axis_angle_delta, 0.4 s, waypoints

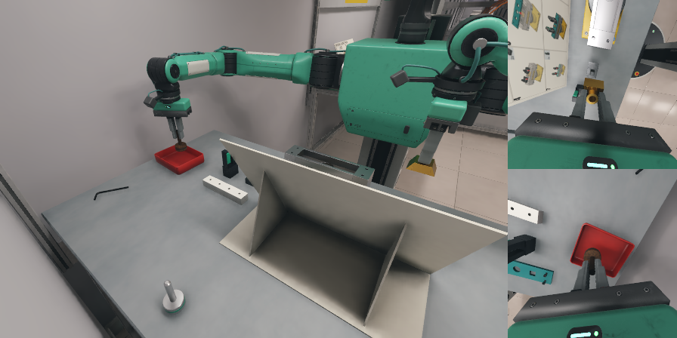R 549 -552 121, -1 0 -100, 49 -87 -1, 11. L 435 137 216, 0 0 -100, -100 0 0, 22. Base. Camera 992 121 474, -66 -51 -55, -60 80 -2

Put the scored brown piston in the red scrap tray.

right position: 0.1 -0.5 -0.7; rotation: -0.62 0.28 -0.73 0.7; gripper: 0.0
left position: 0.0 0.0 0.1; gripper: 0.0
base: 0.0 0.0 0.0
